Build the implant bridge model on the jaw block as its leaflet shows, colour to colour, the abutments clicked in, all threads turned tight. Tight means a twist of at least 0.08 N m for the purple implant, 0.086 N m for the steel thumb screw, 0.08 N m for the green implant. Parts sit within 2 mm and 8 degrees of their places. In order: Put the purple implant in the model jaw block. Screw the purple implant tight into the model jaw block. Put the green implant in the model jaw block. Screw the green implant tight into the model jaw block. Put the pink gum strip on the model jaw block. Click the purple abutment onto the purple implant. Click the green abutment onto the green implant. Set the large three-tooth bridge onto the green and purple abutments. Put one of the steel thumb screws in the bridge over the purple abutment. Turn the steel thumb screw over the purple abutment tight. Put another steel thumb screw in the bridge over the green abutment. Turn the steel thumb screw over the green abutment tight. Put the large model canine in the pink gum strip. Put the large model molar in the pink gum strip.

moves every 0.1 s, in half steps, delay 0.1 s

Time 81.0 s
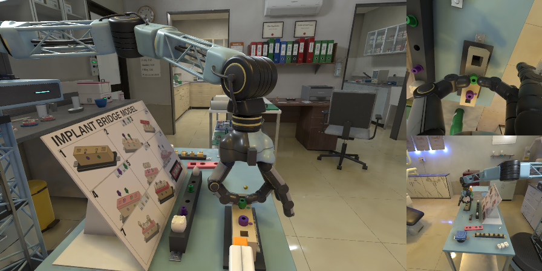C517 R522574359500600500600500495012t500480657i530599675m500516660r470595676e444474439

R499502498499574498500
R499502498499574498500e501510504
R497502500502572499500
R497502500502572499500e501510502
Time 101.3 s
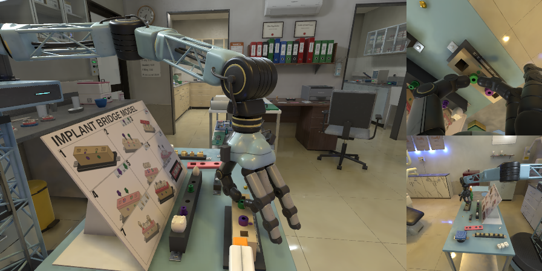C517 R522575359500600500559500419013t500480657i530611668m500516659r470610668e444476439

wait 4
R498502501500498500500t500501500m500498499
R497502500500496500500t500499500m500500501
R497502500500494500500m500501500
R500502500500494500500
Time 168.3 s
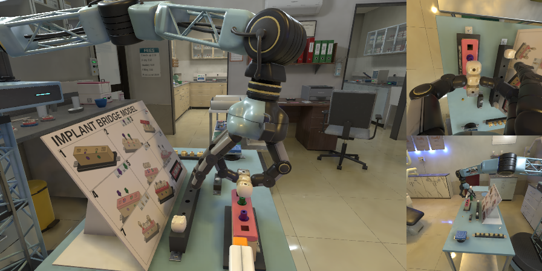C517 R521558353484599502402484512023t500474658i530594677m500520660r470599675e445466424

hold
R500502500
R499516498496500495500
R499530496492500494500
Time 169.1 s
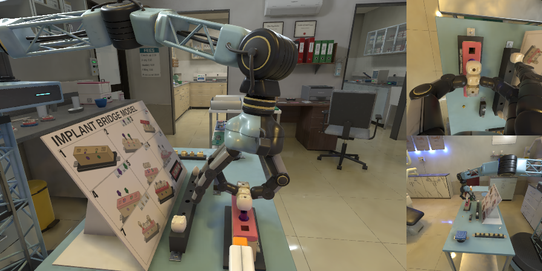C517 R521565352487599498402488512023t500474658i530594677m500520660r470599675e445468427

hold
hold
R499500498
R497502500
R497504500
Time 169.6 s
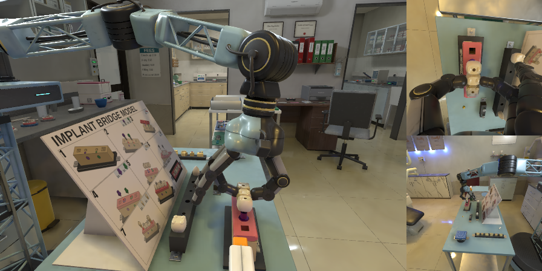C517 R521566352488599498401488512023t500474658i530594677m500520660r470599675e445469427

R499506498
R500506500
R500506500
R500504500
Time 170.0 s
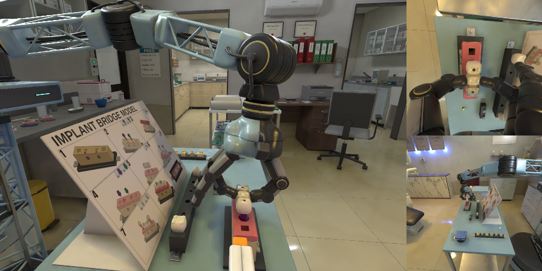C517 R521567352488599498401488512023t500474658i530594677m500520660r470599675e445469427

R500504500
R500506500
R500508500
R498510501
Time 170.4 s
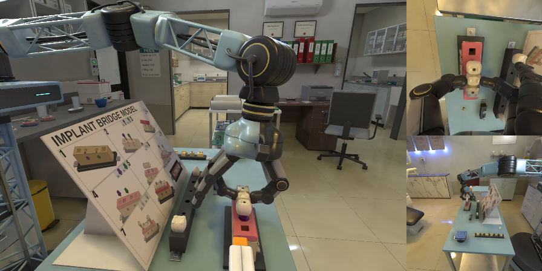C517 R521568352488599498401488512023t500474657i530594677m500520659r470599675e445470427

R500500500
R500498500
hold
hold
hold
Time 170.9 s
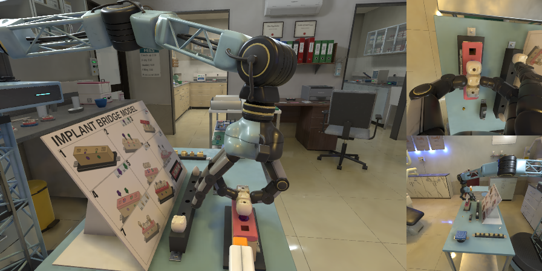C517 R521568352488599498401488512023t500474658i530594677m500520660r470599675e445470427

hold
R497494500
R497490500
hold
hold
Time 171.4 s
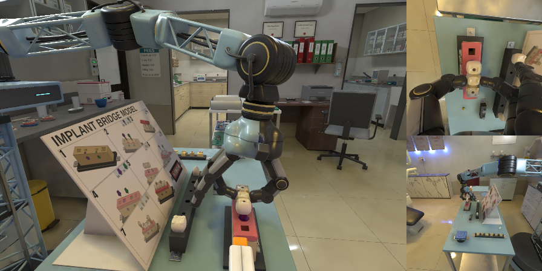C517 R520567352488599498401488512023t500474658i530594677m500520660r470599675e445469427

hold
hold
R503500500498500501500
R503504500496500501500
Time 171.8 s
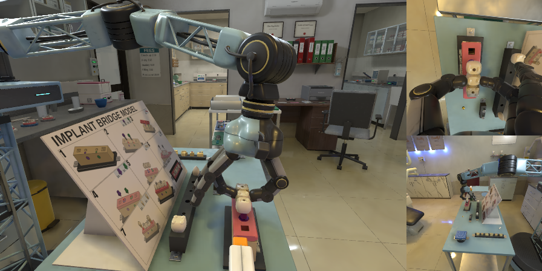C517 R520566352488599498401488512023t500474658i530594677m500520660r470599675e445469427

R503506500
R500506500498500501500
R500506500
R500506500
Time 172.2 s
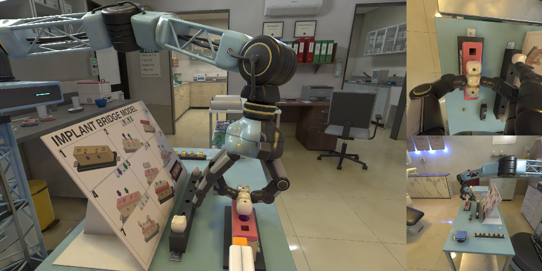C517 R521567352486599496402487513023t500474658i530594677m500520660r470599675e445470428

R498508501
R500510500
R500500500
hold
hold
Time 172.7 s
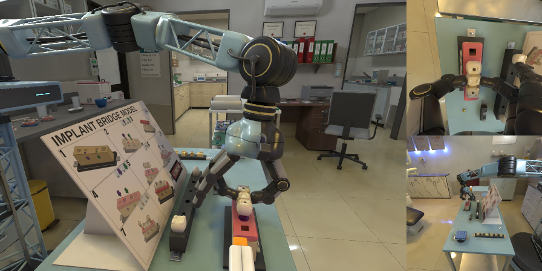C517 R521568352487599496402487513023t500474657i530594677m500520659r470599675e445470427

hold
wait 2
R500496500
R500492500
R500492500
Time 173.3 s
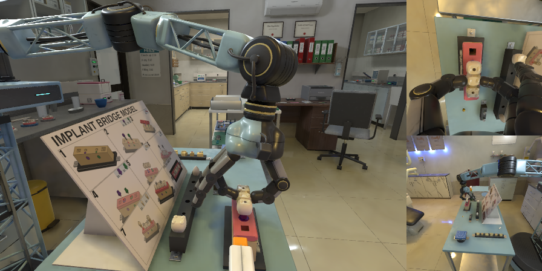C517 R521567352486599496402487512023t500474657i530594677m500520660r470599675e445470427

hold
hold
hold
R497500500499498498500
R497502500496498498500
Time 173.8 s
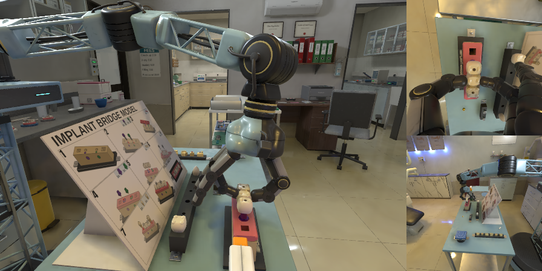C517 R521567352486599496402487512023t500474657i530594677m500520660r470599675e445470427

R498504501
R498506501
R499508498
R500506500
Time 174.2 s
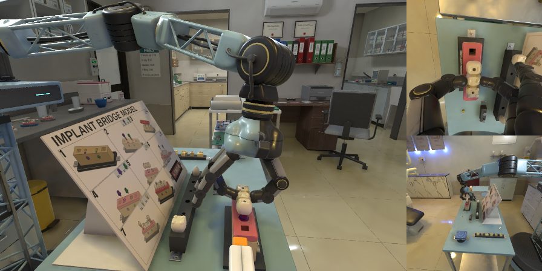C517 R521567352487599494401488512023t500474657i530594677m500520660r470599675e445470429

R500510500
R500500500
hold
hold
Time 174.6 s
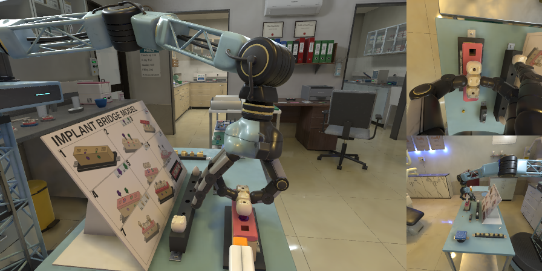C517 R521568352487599494401488512023t500474657i530594677m500520659r470599675e445470429

hold
hold
hold
R500494500
R500490500
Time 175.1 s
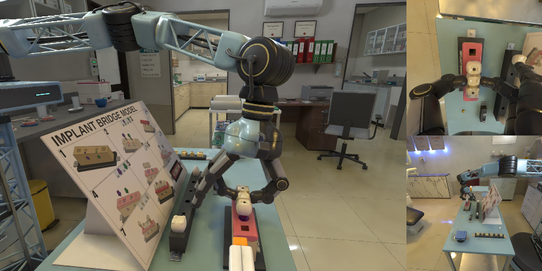C517 R521568352487599494401488512023t500474657i530594677m500520660r470599675e445470429

hold
hold
hold
hold
R500500500497500500500
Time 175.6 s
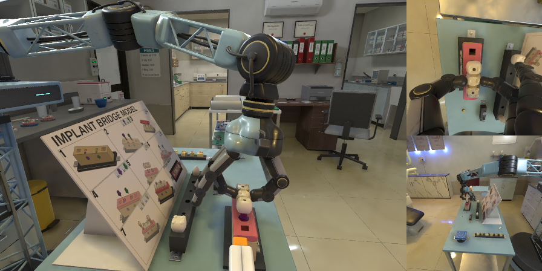C517 R521566352487599494401488512023t500474657i530594677m500520660r470599675e445469429

R500504500494502500500t500509495m500489497
R498506501
R499506498
R499506498
